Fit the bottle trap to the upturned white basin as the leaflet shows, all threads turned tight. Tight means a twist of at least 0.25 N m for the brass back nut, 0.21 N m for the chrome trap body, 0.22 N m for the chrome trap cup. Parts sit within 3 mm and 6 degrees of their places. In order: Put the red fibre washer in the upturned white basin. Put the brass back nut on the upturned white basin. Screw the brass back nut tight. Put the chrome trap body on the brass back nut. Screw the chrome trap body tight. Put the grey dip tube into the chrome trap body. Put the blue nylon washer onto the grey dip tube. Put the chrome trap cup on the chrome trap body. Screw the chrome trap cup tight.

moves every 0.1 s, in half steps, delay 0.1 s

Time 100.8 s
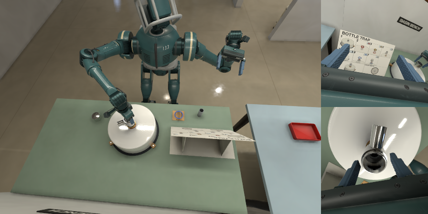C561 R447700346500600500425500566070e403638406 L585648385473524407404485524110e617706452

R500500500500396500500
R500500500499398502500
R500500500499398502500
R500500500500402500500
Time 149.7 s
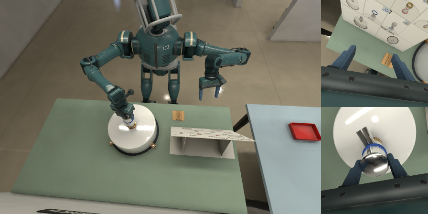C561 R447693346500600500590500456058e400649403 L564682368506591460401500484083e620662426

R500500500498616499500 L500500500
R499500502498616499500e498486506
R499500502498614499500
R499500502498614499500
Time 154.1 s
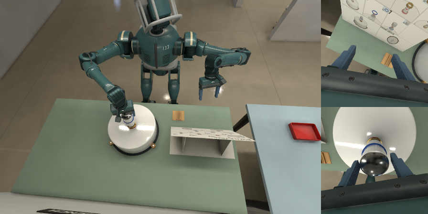C561 R447693346500600500405500468071e401643405 L564682367506591460401500484083e620662426

R498500499499386502500
R500500500500386500500e499508497
R500502500502386501500
R501500498500386500500
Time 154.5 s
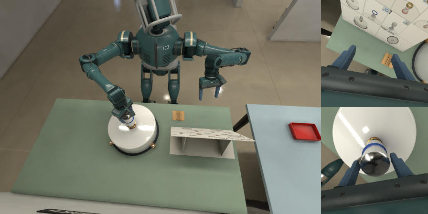C561 R447693346500600500459500409071e400645405 L564682367506591460401500484083e620662426

R500500500500386500500
R500500500499386502500
R500500500499386502500e501504498
R500500500500386500500
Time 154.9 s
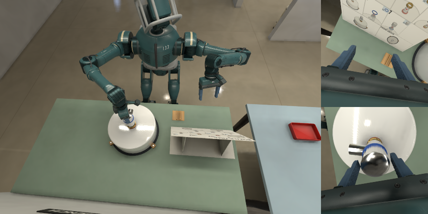C561 R447693346500600500539500408071e400648404 L564682367506591460401500484083e620662426

R500500500502386501500
R500500500501386503500
R502500501499386502500
R500500500500386500500
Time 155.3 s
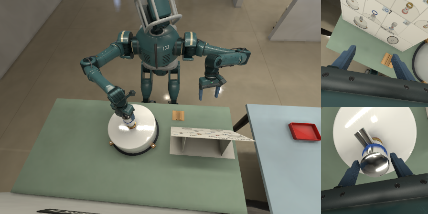C561 R447693346500600500594500465071e400649403 L564682367506591460401500484083e620662426

R498500499500384500500
R500500500500392500500e497502501
R500500500500432500500
R500500500500474500500
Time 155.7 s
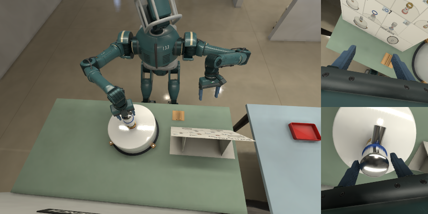C561 R447693346500600500591500541071e400651403 L564682367506591460401500484083e620662426

hold
R500500500499500502460
R500500500499500502460
R500500500500500500460
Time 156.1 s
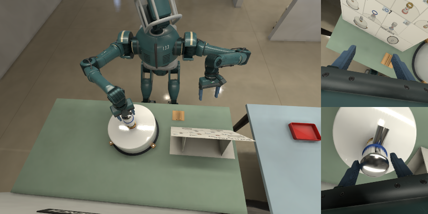C561 R447693346500600500589500546066e400651403 L564682367506591460401500484083e620662426

R500500500500500500460
R502500501500500500490
R502500501501500498490
R502500501501500498490
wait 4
R502500501501546498500
R502500501501590498500
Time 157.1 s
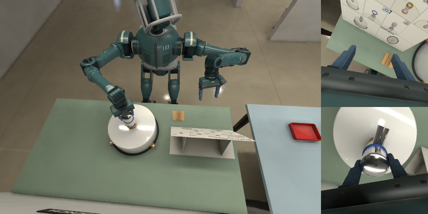C561 R447693346500600500589500546058e400650403 L564682367506591460401500484083e620662426

R502500501501612498500
R500500500501610498500
R500500500499610497500
R500500500499614497500e498488504
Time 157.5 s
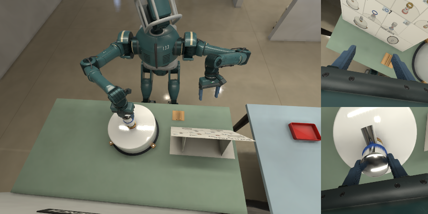C561 R447693346499600500597501477058e400650403 L564682367506591460401500484083e620662426

R500500500499614497500
R500500500499614497500
R499500502499610497500
R499500502497612497500
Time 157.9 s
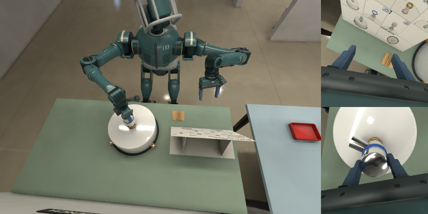C561 R447693346499600501550501414058e401648403 L564682367506591460401500484083e620662426

R499500502496612498500e495488507
R499500502498614499500
R499500502498612499500
R498500504498612499500
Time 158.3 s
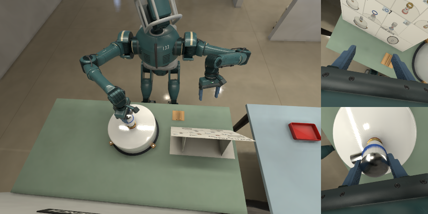C561 R448693346500600501473501404058e401646404 L564682367506591460401500484083e620662426

R498500504498612499500
R498500504497612501500e499484506
R498500504499610502500
R500500504500612500500
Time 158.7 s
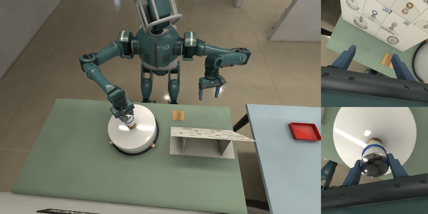C561 R447693346501600500412501453058e401644405 L564682367506591460401500484083e620662426

R500500504500612500500
R500500504500612500500
R500500504500612500500e504482506
R502500505500610500500
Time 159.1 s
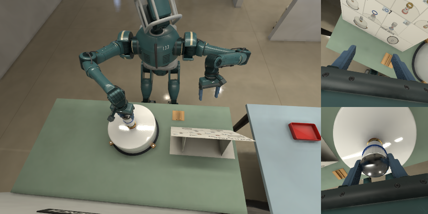C561 R447693346500600500405500532058e401641405 L564682367506591460401500484083e620662426

R502500505500610500500
R502500505500608500500
R502500505500588500500
R503500503500566500500
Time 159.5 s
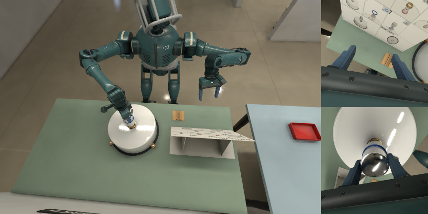C561 R447693346500600500456500590058e402638406 L564682367506591460401500484083e620662426

R503500503500546500500
R503500503500536500500
R503500503500528500500
R503500503500522500500
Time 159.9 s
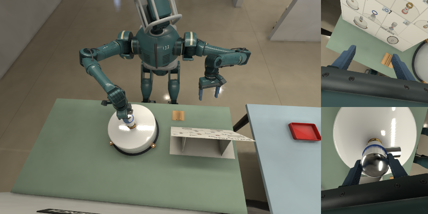C561 R447693346500600500493500600058e403637407 L564682367506591460401500484083e620662426

R503500503500516500500
hold
hold
R501500503500508500500
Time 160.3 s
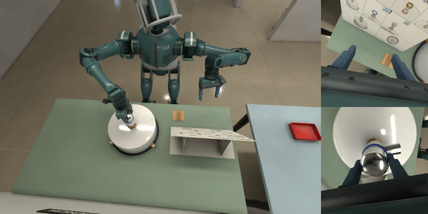C561 R447693346499600500503500600058e403637407 L564682367506591460401500484083e620662426

R501500503498516499500e500490504
hold
R501500503500508500500
hold
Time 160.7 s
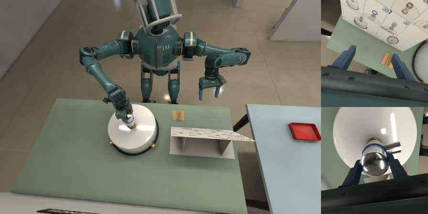C561 R447693346500600500508500600058e404635407 L564682367506591460401500484083e620662426

hold
R498500504501504498519
hold
hold
hold
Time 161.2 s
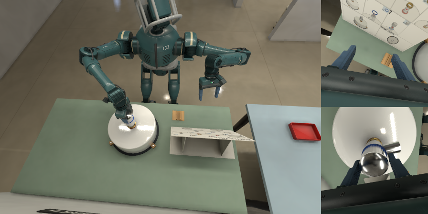C561 R447693346500600500510500600067e403636407 L564682367506591460401500484083e620662426

hold
hold
R500498500
R500484500
R499468502
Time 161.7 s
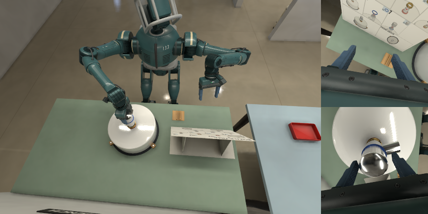C561 R447693346500600500511500599077e403636407 L564682367506591460401500484083e620662426

R500448511
R500438526
R496442555
R493454582
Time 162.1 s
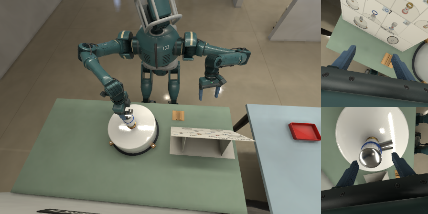C561 R447682350500600500511500599077e403632409 L564682367506591460401500484083e620662426

R490462594
R492464595
R493468586
R494472574
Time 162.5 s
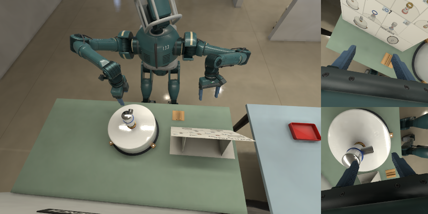C561 R445674369500600500511500599077e393626420 L564682367506591460401500484083e620662426

R496480550
R498488530
R498496514
hold
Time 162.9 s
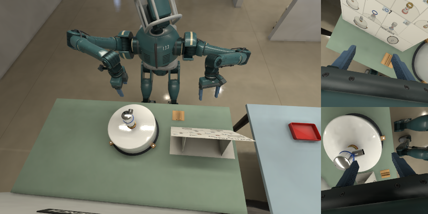C561 R444670378500600500511500599077e388624427 L564682367506591460401500484083e620662426

hold
hold
hold
hold
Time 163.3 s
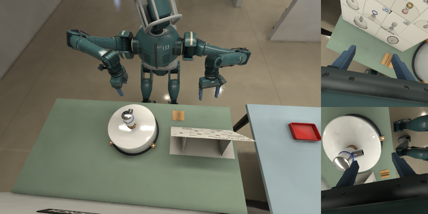C561 R444670379500600500511500599077e387624427 L564682367506591460401500484083e620662426

hold
hold
hold
hold
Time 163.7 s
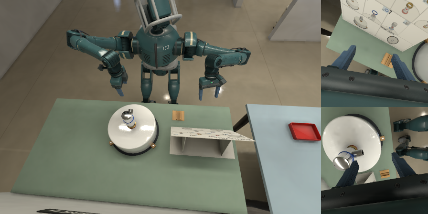C561 R444670379500600500511500599077e388624427 L564682367506591460401500484083e620662426

done
